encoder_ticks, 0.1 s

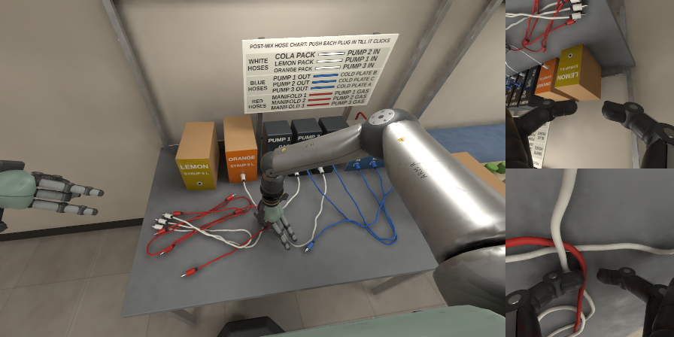R joints 86 17 -127 83 -54 12 -63, 472 -112 5, -21 4 -98, -74 -66 13, 12, tips 0 -15 127, 23 102 130, 0 15 130, -23 102 129. L joints 77 100 -72 124 -51 11 -5, 491 390 333, 55 -39 -74, 57 82 0, 25, tips 0 22 129, 23 -101 130, 0 -21 130, -23 -101 131. Torso joints 815. Base. Camera 132 -8 739, 66 -9 -74, -13 -99 0
3025,2238,602,2998,1438,2183,1333,12,0,-15,127,23,102,130,0,15,130,-23,102,129,2923,3183,1233,3455,1466,2174,1993,25,0,22,129,23,-101,130,0,-21,130,-23,-101,131,815,0,0,2048

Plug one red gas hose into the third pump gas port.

3023,2236,601,2994,1438,2184,1332,6,0,-12,129,23,102,130,0,11,131,-23,102,129,2923,3183,1234,3455,1465,2174,1994,25,0,22,129,23,-102,129,0,-21,130,-23,-104,128,814,0,0,2048
